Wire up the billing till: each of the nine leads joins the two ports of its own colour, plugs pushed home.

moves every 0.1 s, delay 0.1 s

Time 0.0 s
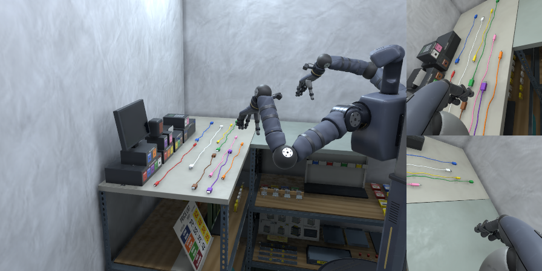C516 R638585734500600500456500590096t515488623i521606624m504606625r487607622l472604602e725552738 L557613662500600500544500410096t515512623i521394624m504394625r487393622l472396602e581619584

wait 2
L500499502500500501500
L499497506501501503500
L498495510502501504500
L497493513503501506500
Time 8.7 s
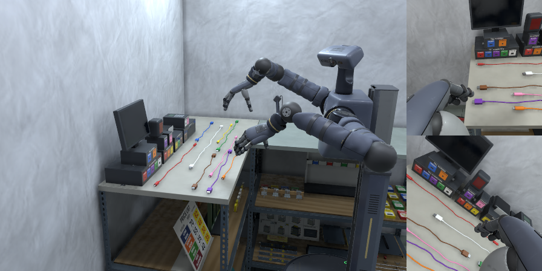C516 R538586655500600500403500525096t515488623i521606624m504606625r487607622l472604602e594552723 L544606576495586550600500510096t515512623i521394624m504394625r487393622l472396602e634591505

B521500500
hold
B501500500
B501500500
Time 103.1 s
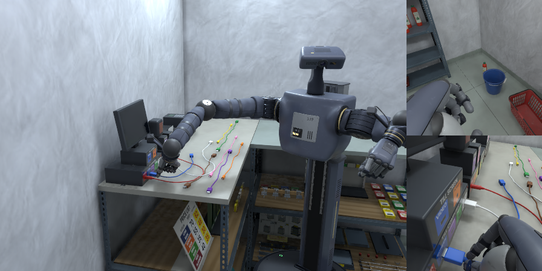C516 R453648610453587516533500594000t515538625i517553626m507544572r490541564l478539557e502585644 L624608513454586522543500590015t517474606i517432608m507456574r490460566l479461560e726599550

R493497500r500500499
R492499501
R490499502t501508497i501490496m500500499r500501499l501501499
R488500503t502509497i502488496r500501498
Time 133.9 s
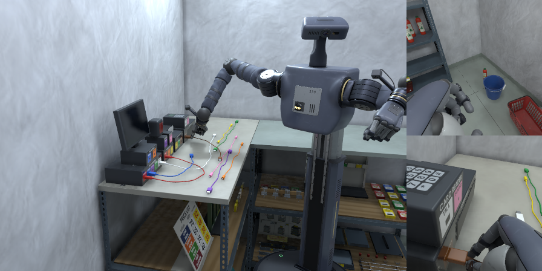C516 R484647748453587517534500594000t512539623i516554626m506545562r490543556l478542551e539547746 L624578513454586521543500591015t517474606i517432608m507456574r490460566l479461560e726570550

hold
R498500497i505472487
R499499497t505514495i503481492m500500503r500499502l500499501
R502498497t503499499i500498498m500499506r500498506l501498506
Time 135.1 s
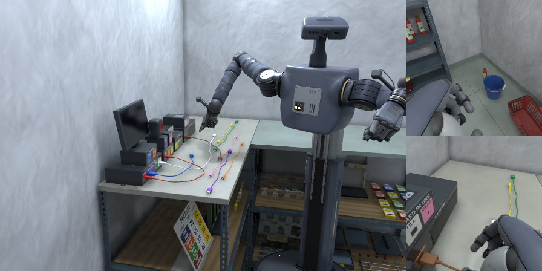C516 R498632744453587516533500594014t515527624i515567625m506544574r490541566l478539558e552538750 L624578513454586521543500590015t517474606i517432608m507456574r490460566l479461560e726570550

R500492500l501500501
hold
hold
hold
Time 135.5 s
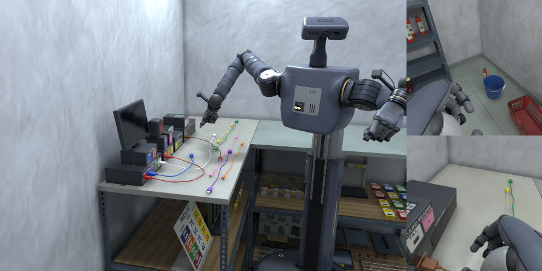C516 R499628744453587516533500594014t515527624i515567625m506544574r490541566l479539560e557536751 L623578513454586522543500590015t517474606i517432608m507456574r490460566l479461560e726570550

hold
B500500497
B500500489
B500500476
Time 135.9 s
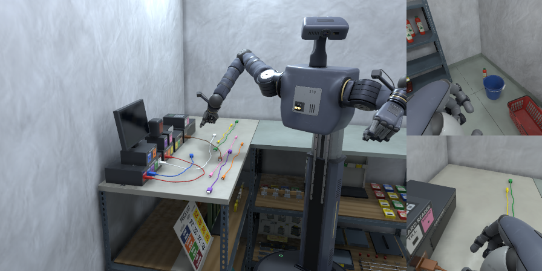C516 R499628744453587517534500594014t515527624i515567625m506544574r490541566l479539560e557536751 L623578513454586522543500590015t517474606i517432608m507456574r490460566l479461560e726570549

R500500501 B500500464
R501500502500501500500 L499500501 B500500453
B500500444
L499500500 B500500437
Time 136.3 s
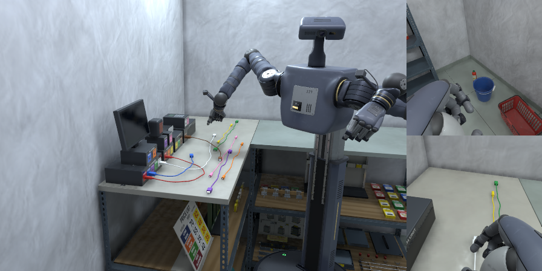C516 R512628760455587523546500589014t515527624i515567625m506544574r490541566l479539560e568536758 L607578515457586527554500584015t517474606i517432608m507456574r490460566l479461560e716570540

B500500432
B500500427
R501500501 B500500425
B500500425
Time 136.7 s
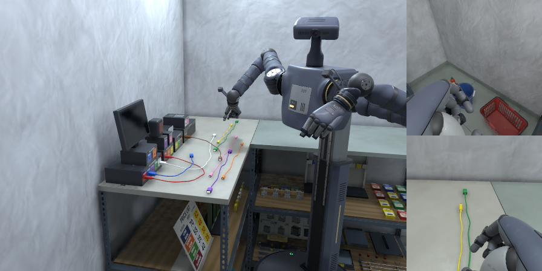C516 R544628786462587533566500575014t515527624i515567625m506544574r490541566l479539560e600535771 L575579525465586537573500569015t517474606i517432608m507456574r490460566l479461560e684570521

B500500428
B500500432
L500500500 B500500437
R499500500 B500500445
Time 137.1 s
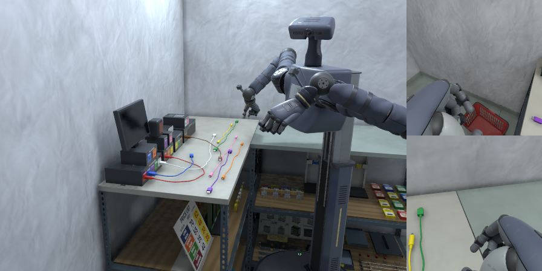C516 R575628801470587540580500560014t515527624i515567625m506544574r490541566l479539560e627535774 L550578540474586543586500552015t517474606i517432608m507456574r490460566l479461560e656570513

B500500455
R499500499 B500500466
L501500499 B500500477
B500500489
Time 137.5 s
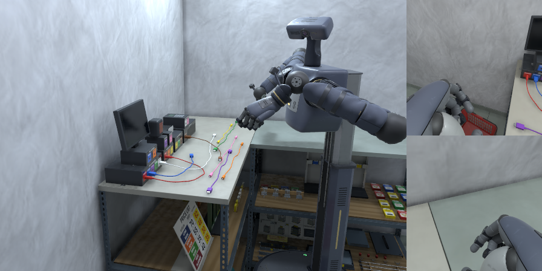C516 R592628807475587543587500550014t515527624i515567625m506544574r490541566l479539560e641536774 L539578550479586546591500542015t517474606i517432608m507456574r490460566l479461560e641570511

R499499500 L501500499
hold
R499500500
hold
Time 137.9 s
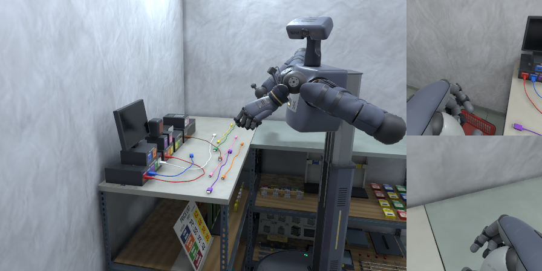C516 R593628807475587543587500550014t515527624i515567625m506544574r490541566l479539560e642536774 L538579550479586546591500541015t517474606i517432608m507456574r490460566l479461560e640570511

hold
hold
R487501493500492500500t500497500i500503500
R474502486500484500500
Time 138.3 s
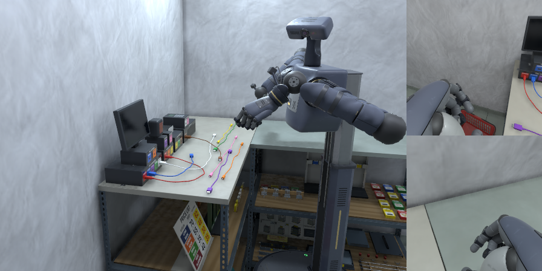C516 R592628806474587543586500551014t515527624i515567625m506544574r490541566l479539560e641536774 L538578550479586546591500541015t517474606i517432608m507456574r490460566l479461560e640570511

R470502483500481500500t500497500
R470502484500481500500
R470502484500482500500e491506505
R470502484500482500500e491507505
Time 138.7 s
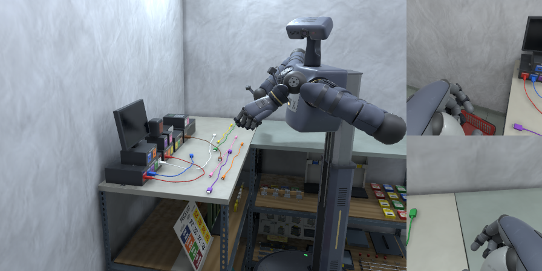C516 R578629799463587534568500573018t515524624i515570625m506544574r490541566l479539560e637536777 L538579550479586546591500541015t517474606i517432608m507456574r490460566l479461560e640570511

R470502485500481500500e490505505
R470502484500481500500e490504505
R470502484500481501500e491504504
R470502485500482501500e490505504
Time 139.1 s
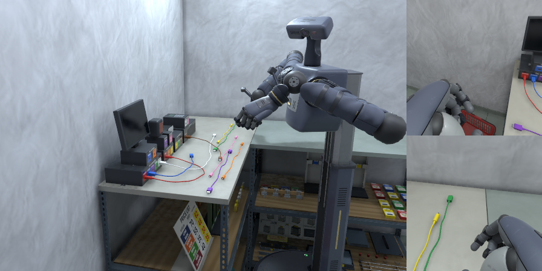C516 R562630790454587520541500591019t515523624i515570625m506544574r490541566l479539560e631540779 L538579550479586546591500541015t517474606i517432608m507456574r490460566l479461560e640570511

R470502485500482500500e490506504
R469502485500481500500
R469502485500481500500
R469502484500482500500
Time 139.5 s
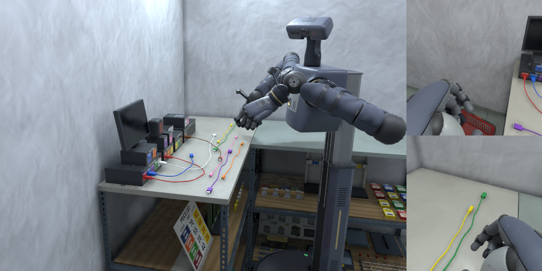C516 R550631784451587509517500599019t515523624i515570625m506544574r490541566l479539560e627542781 L538579550479586546591500541015t517474606i517432608m507456574r490460566l479461560e640570511

R469501484500482500500
R470502485500481500500
R472502483500481501500
R476502481500482501500e498512503
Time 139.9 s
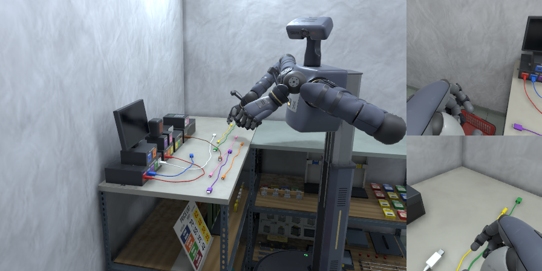C516 R537632776451587494488500599019t515523624i515570625m506544574r490541566l479539560e622544782 L538578550479586546591500541015t517474606i517432608m507456574r490460566l479461560e640570511

R481502481500484500500e505523502
R486501481499486500500e509524501
R489501479499485500500e509523500
R491502474500483500500e508522500
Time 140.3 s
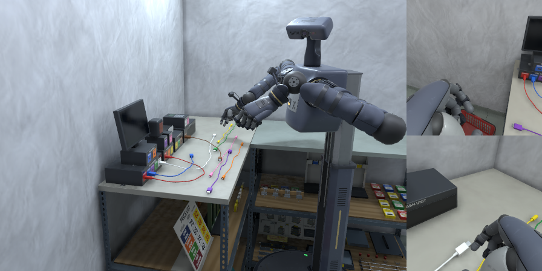C516 R529633767453587482465500594019t515523624i515570625m506544574r490541566l479539560e623552783 L538578550479586546591500541015t517474606i517432608m507456574r490460566l479461560e640570511

R492502470500482500500e505519499 Le500501500
R494502467500482500500e503515499
R496503466500482501500e499512499
R496503466500481501500e494505501
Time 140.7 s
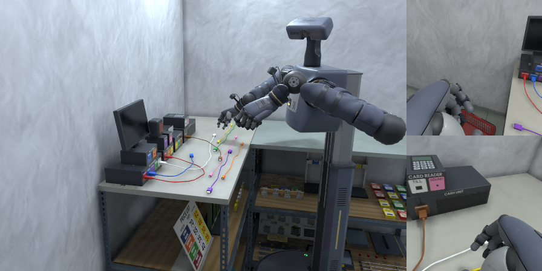C516 R526634753460587471441500580019t515523624i515570625m506544574r490541566l479539560e625561783 L538579550479586546591500541015t517474606i517432608m507456574r490460566l479461560e640570511

R496502466499481500500e490500502
R496503466499482499500e484500502
R495502466500482500500
R495503466500481500500
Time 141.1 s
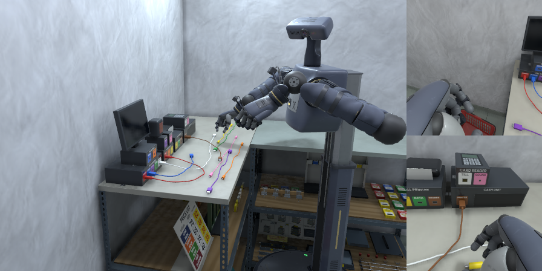C516 R524635735471587459418500557019t515523624i515570625m506544574r490541566l479539560e618562784 L538579550479586546591500541015t517474606i517432608m507456574r490460566l479461560e640570511

R495503466500481500500
R496502466500482500500
R496502465500482500500
R495503465499481500500
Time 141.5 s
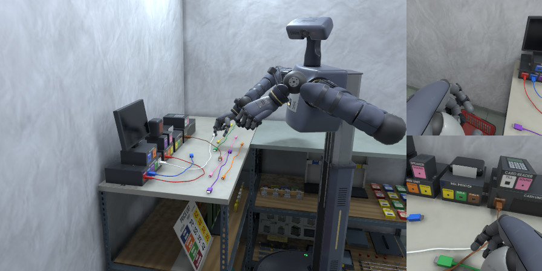C516 R523636721483587454406500535019t515523624i515570625m506544574r490541566l479539560e610562785 L538578550479586546591500541015t517474606i517432608m507456574r490460566l479461560e640570511

R494502466499481500500
R495502466500482500500
R496502465500482500500
R495502465500482500500
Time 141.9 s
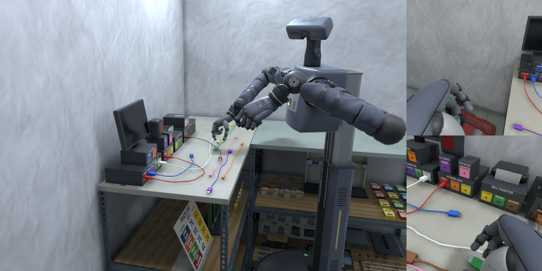C516 R521637705497587450400500507019t515523624i515570625m506544574r490541566l479539560e597563784 L538578550479586546591500541015t517474606i517432608m507456574r490460566l479461560e640570511

R495502465500482500500
R495502465500482500500
R496502471500484500500
R498501485
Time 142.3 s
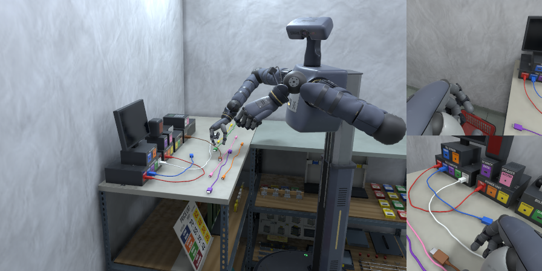C516 R520639690511587451402500479019t515523624i515570625m506544574r490541566l479539560e581564780 L538579550479586546591500541015t517474606i517432608m507456574r490460566l479461560e640570511

hold
hold
hold
hold
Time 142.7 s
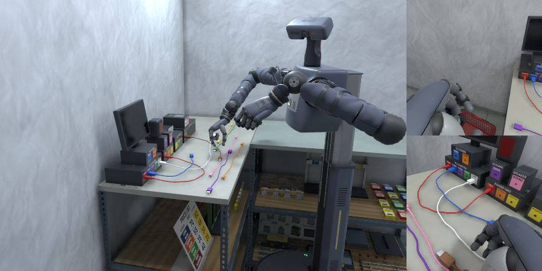C516 R520639688512587452403500475019t515523624i515570625m506544574r490541566l479539560e577563778 L539578550479586546591500541015t517474606i517432608m507456574r490460566l479461560e640570511

R501504492500506500500
R503506484500512500500
R504506482500515500500
R504505483499515501500
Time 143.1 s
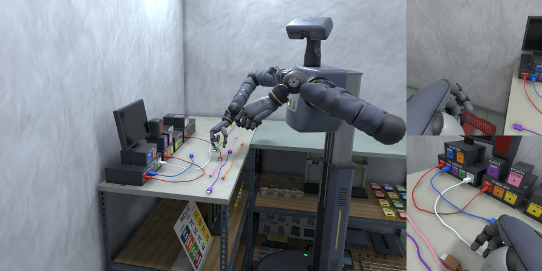C516 R520640683507587451401500487019t515523624i515570625m506544574r490541566l479539560e576567777 L538579550479586546591500541015t517474606i517432608m507456574r490460566l479461560e640570511

R503505486499511501500e498528494
R501506491500507500500e508534497
R502508494500505500500e513536496
R502507493499504500500e518541494
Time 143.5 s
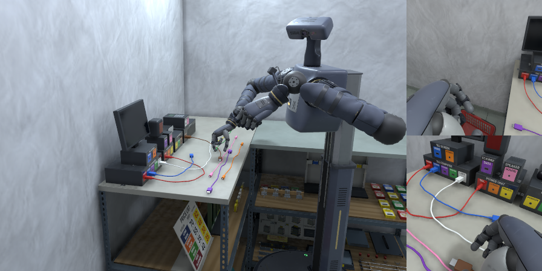C516 R521643678499587450400500502019t515523624i515570625m506544574r490541566l479539560e575579775 L538578550479586546591500541015t517474606i517432608m507456574r490460566l479461560e640570511

R501509496500505500500e524545492
R501515500e529544490
R500519502e530539488
R500517502500501500500e524529490
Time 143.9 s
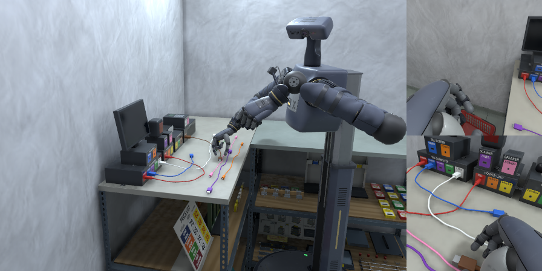C516 R522648677497587450400500507019t515523624i515570625m506544574r490541566l479539560e585597771 L538579550479586546591500541015t517474606i517432608m507456574r490460566l479461560e640570511

R500511501e515519492
R500505500e508509496
hold
hold
